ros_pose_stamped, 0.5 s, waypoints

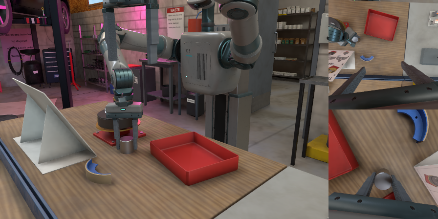R 600 120 23, 0 0 -100, 77 -64 0, 54. L 709 380 378, 0 0 -100, -24 97 0, 128. Camera 1043 963 437, -57 -77 -28, -80 60 -2
right_pose: {position: {x: 0.6003, y: 0.1201, z: 0.0226}, orientation: {x: 0.907, y: 0.422, z: -0.001, w: 0.001}}
right_gripper: {position: 0.0540}
left_pose: {position: {x: 0.7087, y: 0.3797, z: 0.3781}, orientation: {x: -0.121, y: 0.993, z: -0.002, w: 0.000}}
left_gripper: {position: 0.1280}

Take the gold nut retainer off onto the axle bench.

right_pose: {position: {x: 0.6009, y: 0.1198, z: 0.0218}, orientation: {x: 0.907, y: 0.422, z: -0.002, w: 0.001}}
right_gripper: {position: 0.0660}
left_pose: {position: {x: 0.7089, y: 0.3797, z: 0.3780}, orientation: {x: -0.121, y: 0.993, z: -0.002, w: 0.000}}
